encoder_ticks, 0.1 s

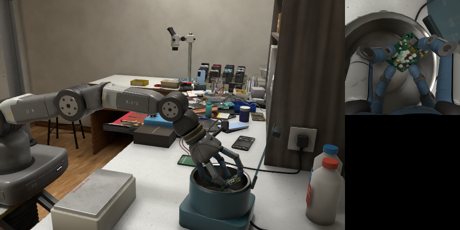R joints -1 68 26 1 47 90, 703 16 119, 62 2 -79, 2 -100 -1, 31, tips 0 -22 123, 37 0 123, 0 23 124, -24 0 123. Torso joints 105. Camera 758 -656 487, -27 92 -29, 96 29 2
2035,2823,2346,2055,2587,3072,31,0,-22,123,37,0,123,0,23,124,-24,0,123,105

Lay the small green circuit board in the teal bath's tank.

2034,2854,2336,2054,2564,3072,16,0,-18,122,32,0,122,0,18,122,-19,0,121,105
